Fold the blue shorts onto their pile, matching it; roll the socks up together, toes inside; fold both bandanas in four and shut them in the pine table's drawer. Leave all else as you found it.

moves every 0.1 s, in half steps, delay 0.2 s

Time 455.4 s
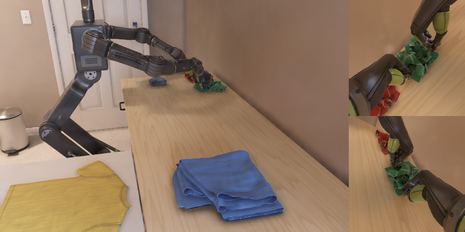C525 R535656696507599513550485585000t514544623i522552626m504550625r488551621l473553610e467600616 L528654723515599499401515507000t513454624i520448626m504450625r487449622l472447609e438586768

hold
Li500502499
Lt501497499i500502499m500501500
R498500502 L496500497500500502500m501501500
R497506504498500502500 L497506495
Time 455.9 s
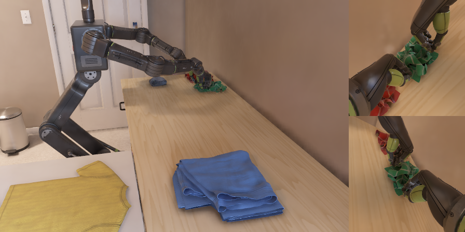C525 R535656696507599513550485585000t514544623i522552626m504550625r488551621l473553610e467600616 L528654723515599499401515507000t514457624i522448626m503450625r487449622l472447609e438586768

R495510505 L497508493501500504500
R494510507496500501500m500499500 L497510493501498504500
R497512505496500501500 L497508493499498504500
R497510505496498501500t500503499i500496499m500495500r500496500l499498500 L496510491499500504500
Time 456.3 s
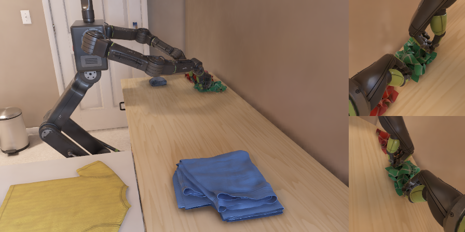C525 R535658696507599512550486586000t514544623i522552626m504550625r488551621l473553610e467600618 L528656722513599499401513507000t514457624i522448626m504450625r487449622l472447609e439587766

R495508505t502517494i498488496m501492498l500496500 L497506493
R496502501498500502500t504529486i497481492m501490496 Lt501488497i498510497m500507498r500504500l500504500
R498498500t505534482i497479490m502489494r500499500 Lt503475490i497517493m501510496
Rm502490494 Lt505464481i496523489m501513494
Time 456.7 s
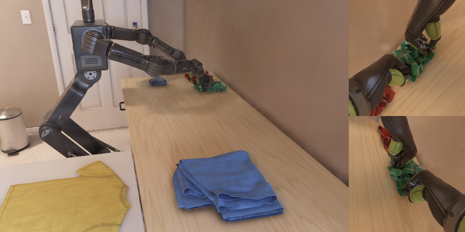C525 R535661698506599510549489586000t514544623i522551626m503547626r487548621l472551610e467600621 L528658720510599499401510507000t514457624i522448626m504450625r487449622l472447609e439588765

Rt507531483i498479490 Lt505465481
hold
R496498499m500488493 L498498500t505467482i496523489
R496500499 L498500500
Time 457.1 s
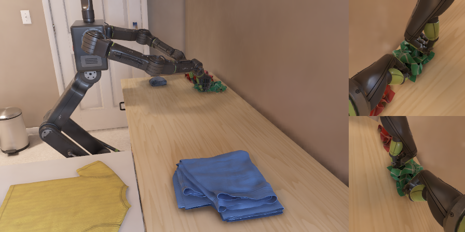C525 R535661698505600509550490586000t513548623i521550626m505548626r487547621l473549610e467600622 L528658720511599499401511507000t514452623i522450626m505451626r487453622l472451609e439588765

R498502500 L498502500
R498502500 L498504500
R496504499i497480490 L498504500
L498504500
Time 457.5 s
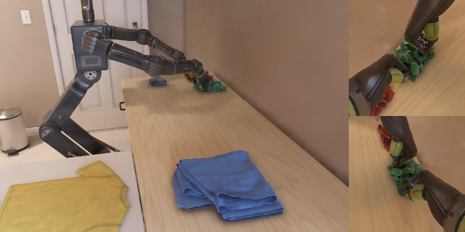C525 R535661698505599509549490586000t513548623i522549625m504548626r487547621l473549610e467600622 L528658720511599499401511507000t514452624i522450625m505451627r487453622l472451609e439588764

hold
R498506500
hold
hold
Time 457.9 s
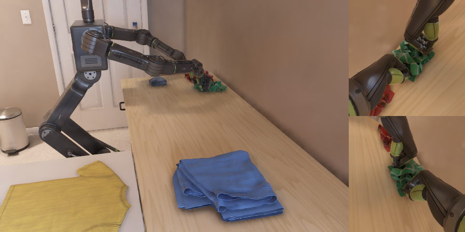C525 R535661698505599509549490586000t513549623i522549625m504548626r487547621l473549610e467601622 L528659720511599499401511507000t514452624i522450625m505451626r487453622l472451609e439588764

R496504497
hold
R494504489 L492506500500502502500
R489504475500502500500 L485504501500504502500
R485506464500504500500 L479506502500504502500
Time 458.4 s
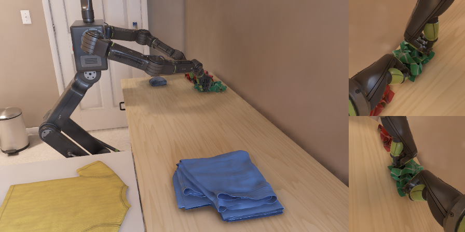C525 R535661698505599509549490586000t513549623i522549625m504548626r487547621l473549610e467601622 L528659720511599499401511507000t514452624i522450625m505451626r487453622l472451609e439588764

R485506462 L477506501502504500500
R485508462500502502500 L477506501502506500500
R485508462500504502500 L479506502500506502500
R485508462 L479506502500504502500
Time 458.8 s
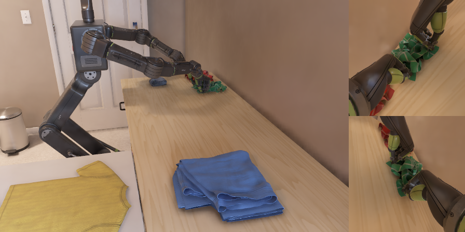C525 R533661691506599509551489585000t513549623i522549625m504548626r487547621l473549610e466601614 L525659720511599499401511510000t514452624i522450625m505451626r487453622l472451609e438588767

R485508462 L479508502500504502500
R485508462500502502500 L479508502500506502500
R485510462500504502500 L477508503500506502500
R485510462498504502500 L477508501500506502500
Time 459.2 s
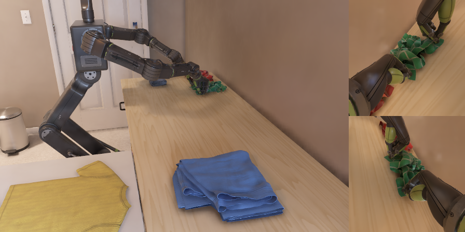C525 R531661684506599509552489585000t513549622i522549625m504548626r487547621l473549610e465602606 L522659721511599499402511514000t514452624i522451625m505451626r487453622l472451609e436588770

R483510462498504502500 L479508504500506502500
R483510462 L479508502
R485510462500502502500 L477508501500504502500
R485510462500504502500 L477508501500506502500
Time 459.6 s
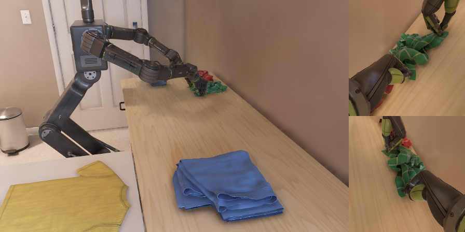C525 R528661677507599509554489583000t513549622i522549625m504548626r487547621l473549610e463602598 L518658721511599498402511518000t514452624i522451625m505451626r487453622l472451609e434588773

R483510462 L477508503500506502500
R483510462 L477508503500506502500
R485510462497504504500 L477508503
R486510460 L479508502500504502500
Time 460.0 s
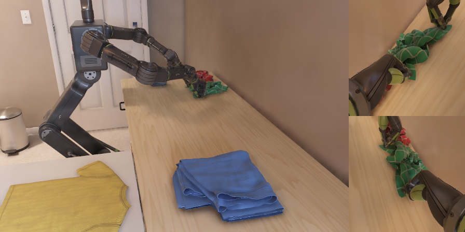C525 R526661670507599509556488582000t513549622i522549625m504548626r487547621l473549610e460602591 L514658721511599498403511522000t514452624i522451625m505451626r487453622l472451609e432587776

R483510462500504502500 L479508502500506502500
R483510462 L477508503502506502500
R485510462 L477508503502506502500
R485510462498504502500 L477508501500506502500
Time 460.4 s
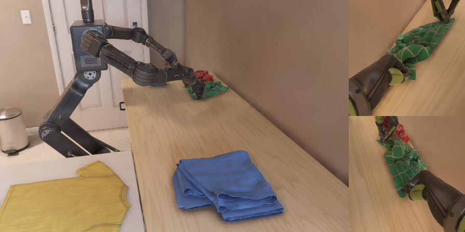C525 R524661663507599509558488581000t513549622i522549625m504548626r487547621l473549610e457601585 L511658721511599497404511526000t514452624i522451625m505451626r487453622l472451609e430587778

R485510462 L479508502500504502500
R483510462499504504500 L479508502500504502500
R483510462 L477508503500506502500
R483510462500502502500 L477508503500506502500
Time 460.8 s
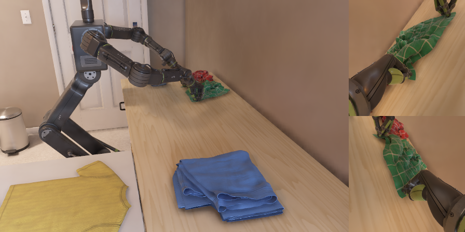C525 R522661656508599509559488580000t513549622i522549625m504548626r487547621l473549610e454600579 L507658722510599497405511529000t514452624i522451625m505451626r487453622l472451609e428587781

R485510464500502502500 L479508504500504502500
R487510473 L483508503500504502500
L489508502
hold
